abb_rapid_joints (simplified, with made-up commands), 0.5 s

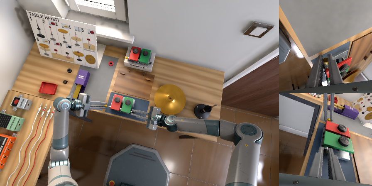R joints 68 23 -116 106 -3 -11 -128, 469 140 30, 10 86 -50, 98 1 21, 13. L joints -4 26 20 111 70 -95 -94, 467 336 27, 30 -63 -72, 93 1 37, 13. Torso joints 753. Base. Camera 313 74 1051, 27 6 -96, 25 -97 1
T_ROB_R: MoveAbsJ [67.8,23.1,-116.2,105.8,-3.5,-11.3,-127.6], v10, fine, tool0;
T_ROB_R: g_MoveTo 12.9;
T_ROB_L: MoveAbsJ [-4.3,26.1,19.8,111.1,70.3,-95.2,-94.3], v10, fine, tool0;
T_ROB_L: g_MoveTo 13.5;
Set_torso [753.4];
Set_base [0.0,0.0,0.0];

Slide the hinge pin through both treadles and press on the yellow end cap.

T_ROB_R: MoveAbsJ [67.7,23.2,-116.1,105.8,-3.5,-11.2,-127.6], v10, fine, tool0;
T_ROB_R: g_MoveTo 0.1;
T_ROB_L: MoveAbsJ [-4.2,25.8,19.2,111.8,69.8,-95.1,-93.5], v10, fine, tool0;
T_ROB_L: g_MoveTo 0.0;
